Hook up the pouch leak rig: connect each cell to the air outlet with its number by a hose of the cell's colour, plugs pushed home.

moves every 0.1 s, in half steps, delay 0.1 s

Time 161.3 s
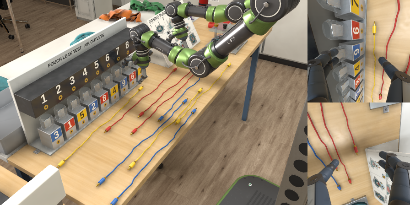C535 R526707667480597515427475564092t500444646i512554647m488554647e597635626 L469705604458584535564555446093t500556646i512446647m488446647e547656539

R539498501537504544500t500511497i500489496m500489496 L549478454512500521500t500489497i500511496m500511496
R575492485538502539500t500511492i500489491m500489491 L570480436511500524500t500489493i500511492m500511492
R607484472540500534500t500513485i500487485m500487485 L589486418509498524500t500488487i500513486m500513486
R630480459539498524500t500512487i500489488m500489488 L604498406504498522500t500488486i500512487m500512487
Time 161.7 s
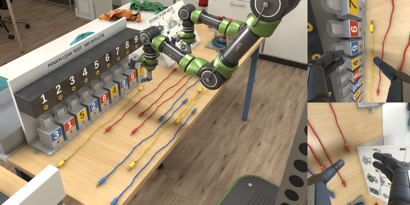C535 R531707668460585533437448558063t500459641i512539641m488539641e614656616 L477702597449576540557564449064t500541641i512461641m488461641e558665531

R642480450534498517500t500511491i500489492m500489492 L610510400498498518500t500489491i500511492m500511492
R646486444529500509500t500510496i500490497m500490497 L612520399494498513500t500489496i500510497m500510497
R645494443525500504500t500504498i500497499m500497499 L609526403491498510500t500498498i500501499m500501499
R643502441518500498500t500512494i500491496m500491496 L606528406489496506500t500487493i500509496m500509496
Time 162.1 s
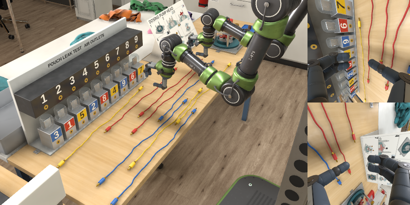C535 R550704662452575546442433547038t500472630i512527631m488527631e638671601 L491703584442572539552569450039t500529630i512473631m488473631e577674515

R642508440515502494500t500502499i500498499m500498499 L604526406489496504500t500497498i500502499m500502499
R642512440512502491500t500511495i500491497m500491497 L603524409488496502500t500487494i500510496m500510496
R642516440509504490500t500498503i500501502m500501502 L601522410488496502500t500502503i500500502m500500502
R642518440506504487500t500505499i500496500m500496500 L600520408487496500500t500495499i500505499m500505499
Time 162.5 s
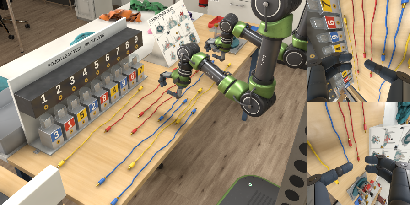C535 R574705652454571553441430541021t500481626i512519628m488519628e659676588 L510707568439572534551568447021t500518625i512480628m488480628e593676501

R640520440503506486500t500495504i500503502m500503502 L599520409487496500500t500505504i500497502m500497502
R636522442503506484500 L595518412487496500500
R631524444501506485500 L587516417487496500500
R617522448502506487500 L573512431490496502500
